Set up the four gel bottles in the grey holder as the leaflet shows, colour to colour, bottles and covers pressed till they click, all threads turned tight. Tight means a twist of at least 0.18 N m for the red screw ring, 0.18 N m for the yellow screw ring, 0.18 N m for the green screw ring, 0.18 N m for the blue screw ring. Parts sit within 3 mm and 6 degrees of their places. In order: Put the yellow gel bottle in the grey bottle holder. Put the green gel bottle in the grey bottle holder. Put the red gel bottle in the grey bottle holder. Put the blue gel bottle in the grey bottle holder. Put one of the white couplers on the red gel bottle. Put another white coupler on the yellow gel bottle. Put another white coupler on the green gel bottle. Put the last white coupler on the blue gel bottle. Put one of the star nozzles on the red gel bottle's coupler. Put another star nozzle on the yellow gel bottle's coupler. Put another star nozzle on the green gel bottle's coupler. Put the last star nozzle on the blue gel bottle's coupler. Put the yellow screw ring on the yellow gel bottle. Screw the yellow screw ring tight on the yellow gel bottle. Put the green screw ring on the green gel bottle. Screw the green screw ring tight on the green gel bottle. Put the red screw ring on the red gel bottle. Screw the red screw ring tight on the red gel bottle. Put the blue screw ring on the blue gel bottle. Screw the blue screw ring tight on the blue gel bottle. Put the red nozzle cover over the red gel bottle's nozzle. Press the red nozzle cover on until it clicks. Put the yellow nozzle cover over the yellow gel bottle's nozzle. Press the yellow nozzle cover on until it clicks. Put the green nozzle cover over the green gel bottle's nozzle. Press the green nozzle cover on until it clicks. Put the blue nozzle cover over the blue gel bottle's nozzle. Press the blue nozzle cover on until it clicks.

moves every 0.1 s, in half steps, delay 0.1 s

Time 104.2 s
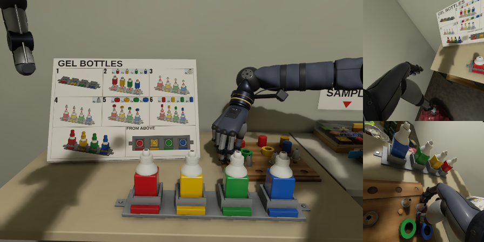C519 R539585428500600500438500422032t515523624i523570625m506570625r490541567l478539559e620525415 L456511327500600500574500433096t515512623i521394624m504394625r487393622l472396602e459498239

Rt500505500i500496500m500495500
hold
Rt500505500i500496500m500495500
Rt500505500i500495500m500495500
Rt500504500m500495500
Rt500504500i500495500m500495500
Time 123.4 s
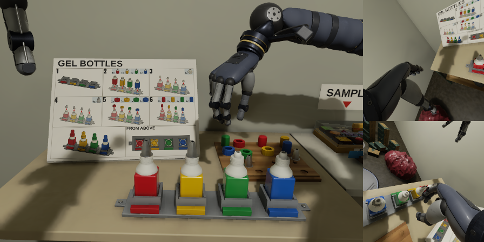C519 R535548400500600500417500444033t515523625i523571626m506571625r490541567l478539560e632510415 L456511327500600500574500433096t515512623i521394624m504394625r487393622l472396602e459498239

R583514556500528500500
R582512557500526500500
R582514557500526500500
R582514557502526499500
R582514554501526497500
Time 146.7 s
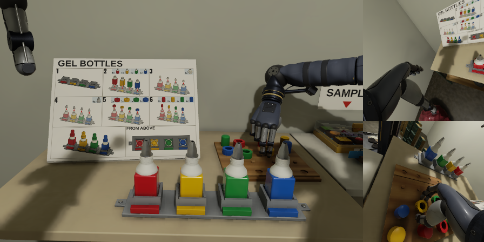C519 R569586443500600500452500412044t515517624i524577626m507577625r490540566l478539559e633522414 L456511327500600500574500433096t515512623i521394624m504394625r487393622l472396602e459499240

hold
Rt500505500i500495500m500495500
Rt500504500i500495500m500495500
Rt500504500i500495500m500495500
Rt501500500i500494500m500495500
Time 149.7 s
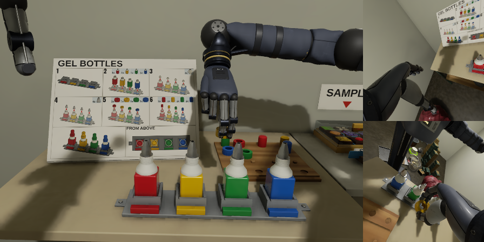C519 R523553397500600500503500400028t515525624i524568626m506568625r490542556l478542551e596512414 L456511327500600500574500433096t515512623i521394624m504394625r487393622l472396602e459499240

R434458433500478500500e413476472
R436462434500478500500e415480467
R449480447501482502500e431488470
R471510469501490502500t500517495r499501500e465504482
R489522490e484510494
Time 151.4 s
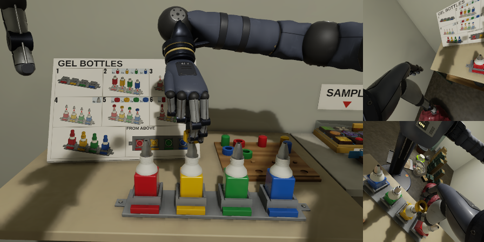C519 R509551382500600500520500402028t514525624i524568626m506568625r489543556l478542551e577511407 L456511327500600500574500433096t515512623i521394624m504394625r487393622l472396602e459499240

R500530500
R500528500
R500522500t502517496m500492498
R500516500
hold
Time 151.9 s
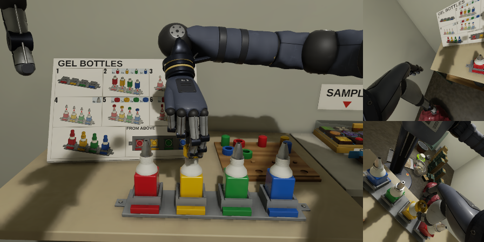C519 R509559382500600500520500402028t514525624i524568626m506568626r489543556l478542551e577515407 L456511327500600500574500433096t515512623i521394624m504394625r487393622l472396602e459499240

R502502499
hold
hold
R500500500502522499500e515494509
R500500500502550499500
R502500499500574500500t504518495
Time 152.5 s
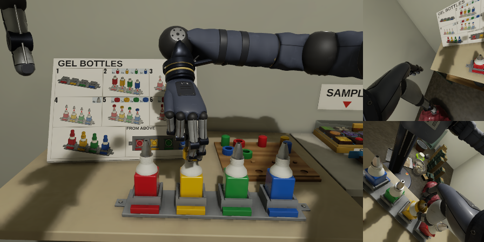C519 R508560382500600501508501400028t514524624i524568626m506568626r489543556l478542551e582515409 L456511327500600500574500433096t515512623i521394624m504394625r487393622l472396602e459499240

R502502499498590501500e584496531
R500502500500598500500
R500500500500600500500
R500500500501596502500
R500500500501590502500e549466509
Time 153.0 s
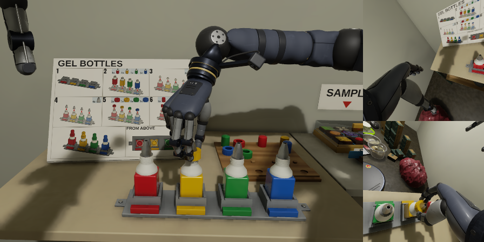C519 R508560382501600500430501429028t514524624i524568626m506568626r489543556l478542551e602511415 L456511327500600500574500433096t515512623i521394624m504394625r487393622l472396602e459498239

R500500500500584500500
R500500500500580500500
R498500501500578500500e503498501
R498500501500580500500
R499500503500586500500
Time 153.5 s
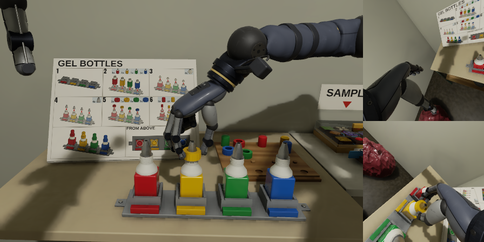C519 R508560382501600500400501497028t515524624i524568626m506568626r489543556l478542551e605507416 L456511327500600500574500433096t515512623i521394624m504394625r487393622l472396602e459499239

R499502503500592500500
R499502503500598500500
R500500500502600499500t501517496i498490497m500493497e418492479
R500502500502600499500e406478468
R501502502502602499500
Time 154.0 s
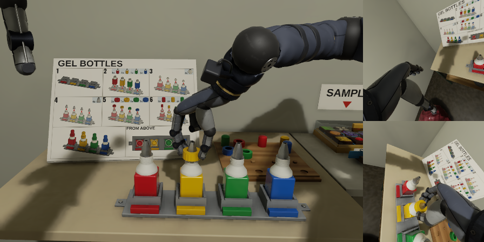C519 R508560382500600500434500575028t515524624i523568626m506567625r489543556l478542551e587505411 L456511327500600500574500433096t515512623i521394624m504394625r487393622l472396602e459499240

R501502502501594497500e419480462
R501502502499576498500e435454461
R501500502500554500500e455448467
R501500502500528500500
hold
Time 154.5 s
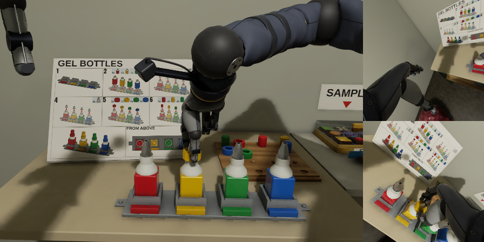C519 R508560382500600500498500600028t514524624i523567625m506567625r489543556l478542551e573497403 L456511327500600500574500433096t515512623i521394624m504394625r487393622l472396602e459499240

hold
hold
Rt501511498i499495499m500497499e498492497
Rt500502500i500499500m500499500
Rt500499500i500501500m500501500e501484497
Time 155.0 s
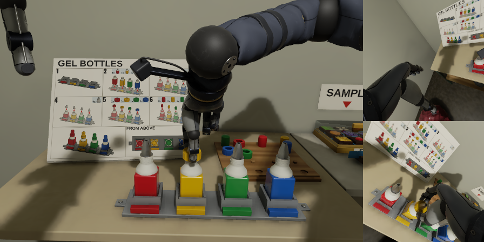C519 R508560382500600500499500600029t514523624i523567625m506567625r489543556l478542551e572496403 L456511327500600500574500433096t515512623i521394624m504394625r487393622l472396602e459499240

R501500502500494500500t500498500i500503500m500503500
R500500500500476500500t500497500i500504500m500504500e516484506
R500500500500452500500t500495500i500506500m500507500r500499501l500499501
R500500500500428500500t500496500i500505500r500500503l501497503
R500500500500410500500t501499500m500504500r500499505l501498506
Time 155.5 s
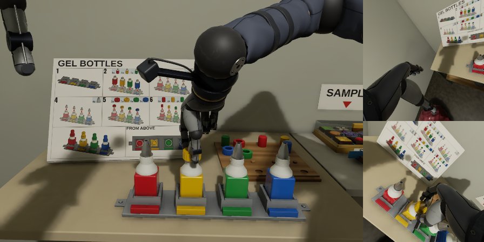C519 R508560382500600500481500598038t514519625i523572625m506572625r490543556l478542551e576493404 L456511327500600500574500433096t515512623i521394624m504394625r487393622l472396602e459499240

R500500500500402500500r501497505l501499504
R502498499498400501500r500498505
R502498499498400501500r500499504l500500502
R500498500498404501500e571508518
R499500498498412501500r500500502
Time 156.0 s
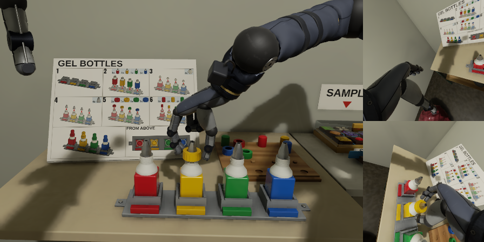C519 R509560382501600500411501546043t515518625i523575625m506576625r490540564l478540556e597495413 L456511327500600500574500433096t515512623i521394624m504394625r487393622l472396602e459499240

R499500498498422501500l501500502
R500500500498428501500r500500501
R498498501498430501500
R498498501499430503500e498538504
R500500500501428502500
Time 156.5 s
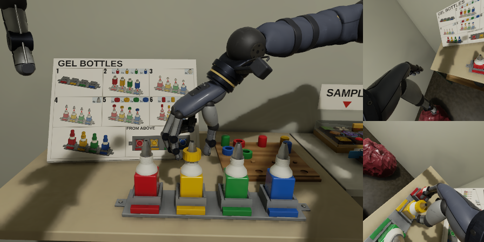C519 R508560382501600500405501468043t515518625i523575625m506576625r490540566l479540559e605501415 L456511327500600500574500433096t515512623i521394624m504394625r487393622l472396602e459499240

R503502501500420500500
R502500499500412500500
R501500497500406500500
R499500498500402500500
R500500500500400500500e413512472
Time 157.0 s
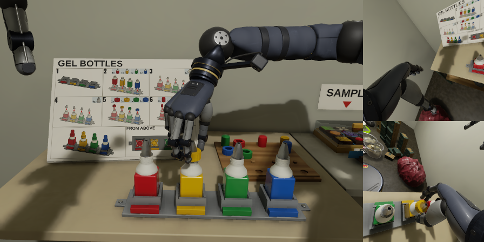C519 R509560382500600500456500410043t515518625i523575625m506576625r490540566l479540559e592511413 L456511327500600500574500433096t515512623i521394624m504394625r487393622l472396602e459499240

R500500500500402500500
R500500500500416500500
R500502500502434499500
R501500502502462499500
hold
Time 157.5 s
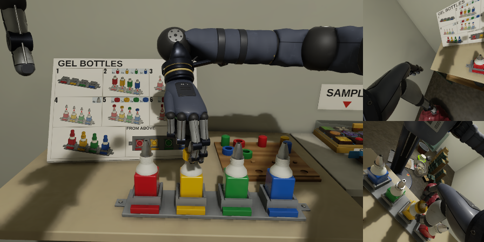C519 R509560382500600500527500404043t515518625i523575625m506576625r490540566l479540559e576512406 L456511327500600500574500433096t515512623i521394624m504394625r487393622l472396602e459499240

hold
hold
Rt500504500i501497500m500497500
Rt500506500i501495500m500495500
R500500500500498500500i500495500m500495500
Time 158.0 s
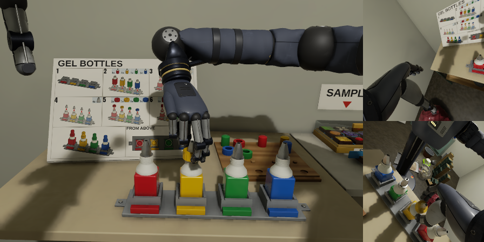C519 R509560382500600500532500405039t515520625i524574625m506574625r490540566l479540559e574512405 L456511327500600500574500433096t515512623i521394624m504394625r487393622l472396602e459499240

Rt500505500i500495500m500495500
Rt500505500i500495500m500495500
Rt499500500i500495500m500499500
Rt500504499i499498499m500498499
R500502500500502500500t501511497i499496499m500495498r500500498l500500499e504490502
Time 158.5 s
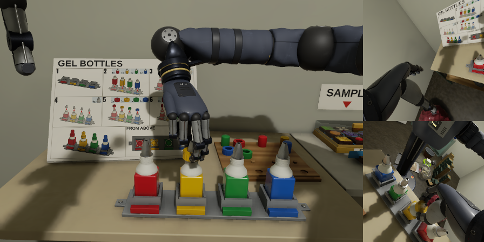C519 R509560382500600500533500406031t515523625i524568626m506570625r490540566l479540559e574512405 L456511327500600500574500433096t515512623i521394624m504394625r487393622l472396602e459499240

R500502500500524500500t501518495i499493498m500492497r500500497l500500497e522494512 Le499504503
R500500500500552500500t501519495i499492498
R500500500500576500500m499491497r500500497l501501498
R501500497501592502500r500500497l501501498e582496535
R499500498501600502500l501501498
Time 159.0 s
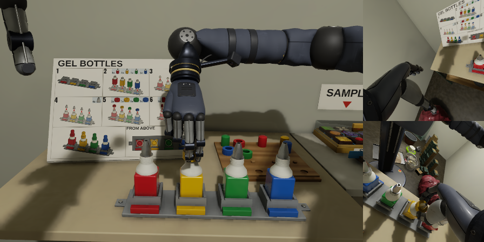C519 R509560382500600501480501402028t515525624i524567625m506569625r490540562l479540556e587512412 L456511327500600500574500433096t515512623i521394624m504394625r487393622l472396602e459499240

R499500498500602500500r500500497l500500498
R497500499500598500500e570472517
R497500499500592500500r500501497l500500498e553454509
R498500501498584501500e537444502
R497498502498576501500
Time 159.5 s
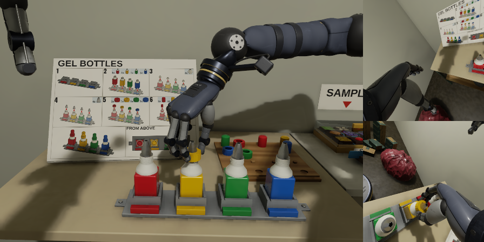C519 R509560381501600500412501453028t515525624i524567625m506569625r490541558l479541553e604502415 L456511327500600500574500433096t515512623i521394624m504394625r487393622l472396602e459499240

R497500502500572500500m500492498r500501499l500501498
R498500504500570500500e499490498
R499500503500572500500e491516501
R499500503500580500500r499501499
R499502503500588500500
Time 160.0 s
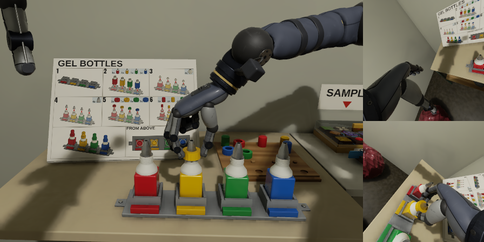C519 R508560382500600500401501511028t514525624i524567625m506569625r490542557l478542551e605499415 L456511327500600500574500433096t515512623i521394624m504394625r487393622l472396602e459499240

R498502501502596499500
R500502500502600499500e419490478
R500502500500602500500
R501502502502604499500e407488462
R503504501501602497500e407490455
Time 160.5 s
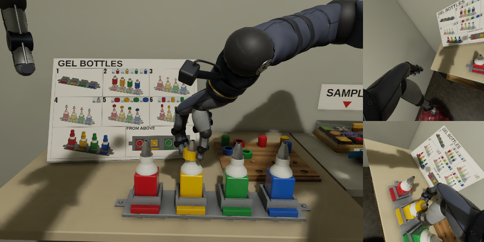C519 R508560382500600500456500590028t514525624i524567625m506569625r490542556l478542551e583498409 L456511327500600500574500433096t515512623i521394624m504394625r487393622l472396602e459499240

R502504499501600497500e420478454
R500504500499586498500t503517496i499492498m500491497e432460449
R500502500499566498500e452452455
R501502502500538500500
R501502502500514500500e491488489
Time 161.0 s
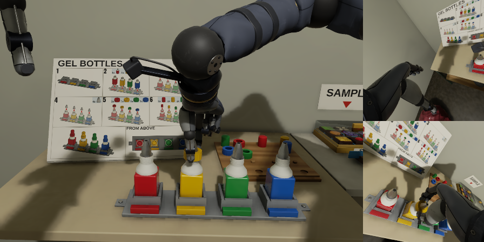C519 R508560382500600500521500598028t515525624i524567625m506569625r490542556l478542551e569490399 L456511327500600500574500433096t515512623i521394624m504394625r487393622l472396602e459499240

hold
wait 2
Rt502514497i499494499m500493498
R500502500t501505499i500498499m500497499
Rt500499500i500501500m500501500
R500502500500494500500t500498500i500502500m500502500
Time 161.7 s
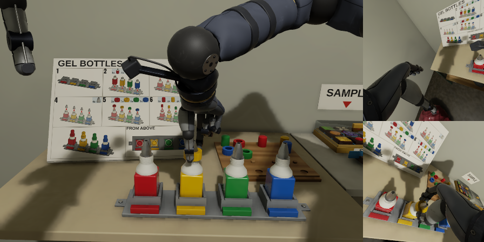C519 R509560382500600500524500597030t515524624i524568625m506570625r490542556l478542551e567489397 L456511327500600500574500433096t515512623i521394624m504394625r487393622l472396602e459499240

R500502500500476500500t500497500i500503500m500503500
R500500500500452500500t500496500i500504500m500504500
R500498500500428500500t500495500i500506500m500504500r500498503l500499501
R500498500500410500500t500497500m500503500r500498506l501498505e561484532
R500498500500402500500r500498506l500499504
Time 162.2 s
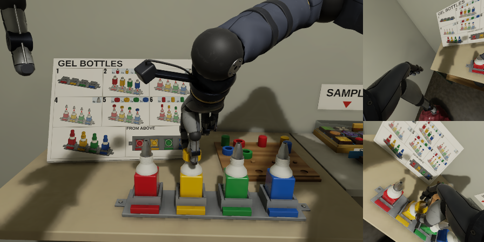C519 R508561382500600500472500596041t515518624i524575625m506575625r490541559l478540552e577486403 L456511327500600500574500433096t515512623i521394624m504394625r487393622l472396602e459499240

R502500499500400500500r500500503l501499506
R500500500498400501500r500500502e588506537
R500500500498402501500r500500502l501499504
R500498500498408501500l500500502
R502500499498414501500r500500502l500500501e552498511
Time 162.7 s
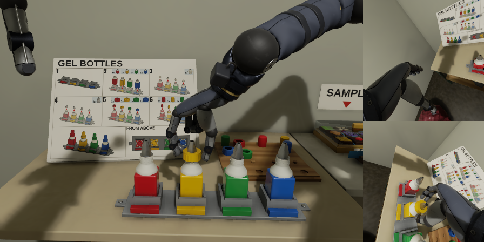C519 R508561382501600500410501544043t515518624i524575625m506576625r490540564l479539559e595487411 L456511327500600500574500433096t515512623i521394624m504394625r487393622l472396602e459499240

R500500500498424501500r500500502
R498498501498434501500
R498498501498438501500
R498498501498438501500e510544512
R501500502500434500500e505572516
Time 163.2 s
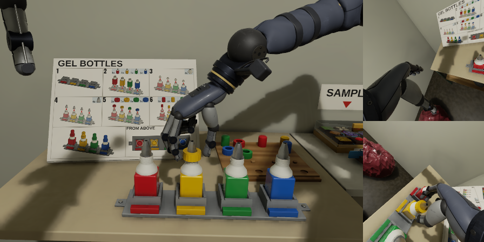C519 R508560381500600500404500473043t515518624i524575625m506576625r490540566l479539559e604492414 L456511327500600500574500433096t515512623i521394624m504394625r487393622l472396602e459499240

R503502501500430500500
R501502502500426500500
R500500500500416500500
R501500497500406500500
R501500497499400503500
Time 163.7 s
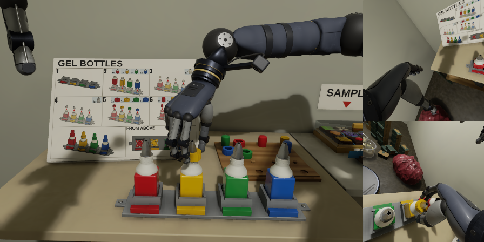C519 R509561382501600500448501415043t515518624i524575625m506576625r490540566l479539559e596507414 L456511327500600500574500433096t515512623i521394624m504394625r487393622l472396602e459499240

R500500500498398501500e416518473
R500500500500398500500
R500500500503400501500e410500460
R500502500503400501500
R501500502502406499500e427488452
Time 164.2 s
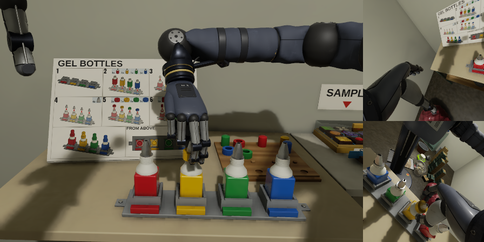C519 R509561382499600499539499408043t515518624i524575625m506576625r490540566l479539559e573510405 L456511327500600500574500433096t515512623i521394624m504394625r487393622l472396602e459499240

R501500502502422499500
R501498502503442501500e460472471
R500500500502470499500
R501498502502492499500
hold
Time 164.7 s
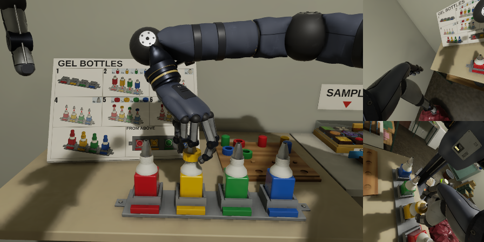C519 R509560382501600499574499433043t515518624i524575625m506576625r490540566l479539559e564506398 L456511327500600500574500433096t515512623i521394624m504394625r487393622l472396602e459499240

hold
Rt500505500i500495500m500495500
hold
R500500500500498500500t500505500i500495500m500495500
Rt500504500i500495500m500495500
